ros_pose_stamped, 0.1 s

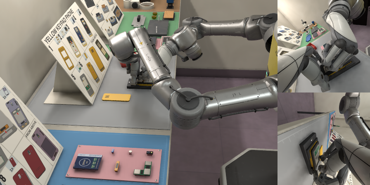R 639 28 46, 84 0 -54, 0 100 0, 7, tips 15 31 134, 18 61 136, 7 47 80, -11 44 71. L 659 25 24, -9 0 -100, 0 100 0, 29, tips 14 -19 123, 16 -82 123, 6 -47 80, -11 -44 71. Base. Camera 467 1250 740, 13 -84 -53, -99 -13 -4
right_pose: {position: {x: 0.6389, y: 0.0284, z: 0.0461}, orientation: {x: 0.002, y: 0.876, z: 0.001, w: 0.482}}
right_gripper: {position: 0.0068}
right_thumb: {thumb_x: 0.0154, thumb_y: 0.0312, thumb_z: 0.1341}
right_index: {index_x: 0.0176, index_y: 0.0614, index_z: 0.1359}
right_middle: {middle_x: 0.0068, middle_y: 0.0469, middle_z: 0.0800}
right_ring: {ring_x: -0.0108, ring_y: 0.0436, ring_z: 0.0711}
left_pose: {position: {x: 0.6588, y: 0.0253, z: 0.0239}, orientation: {x: -0.002, y: -0.999, z: 0.000, w: 0.044}}
left_gripper: {position: 0.0292}
left_thumb: {thumb_x: 0.0145, thumb_y: -0.0192, thumb_z: 0.1227}
left_index: {index_x: 0.0165, index_y: -0.0818, index_z: 0.1235}
left_middle: {middle_x: 0.0065, middle_y: -0.0473, middle_z: 0.0800}
left_ring: {ring_x: -0.0112, ring_y: -0.0436, ring_z: 0.0708}
base: {forward: 0.0000, left: 0.0000, turn_left: 0.000}

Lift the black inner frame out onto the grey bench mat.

right_pose: {position: {x: 0.6387, y: 0.0285, z: 0.0460}, orientation: {x: 0.002, y: 0.876, z: 0.001, w: 0.482}}
right_gripper: {position: 0.0006}
right_thumb: {thumb_x: 0.0159, thumb_y: 0.0352, thumb_z: 0.1341}
right_index: {index_x: 0.0180, index_y: 0.0554, index_z: 0.1354}
right_middle: {middle_x: 0.0068, middle_y: 0.0469, middle_z: 0.0801}
right_ring: {ring_x: -0.0108, ring_y: 0.0438, ring_z: 0.0709}
left_pose: {position: {x: 0.6589, y: 0.0255, z: 0.0242}, orientation: {x: -0.002, y: -0.999, z: 0.000, w: 0.044}}
left_gripper: {position: 0.0195}
left_thumb: {thumb_x: 0.0160, thumb_y: -0.0269, thumb_z: 0.1217}
left_index: {index_x: 0.0175, index_y: -0.0755, index_z: 0.1235}
left_middle: {middle_x: 0.0065, middle_y: -0.0472, middle_z: 0.0793}
left_ring: {ring_x: -0.0112, ring_y: -0.0438, ring_z: 0.0704}
base: {forward: 0.0001, left: 0.0000, turn_left: 0.000}
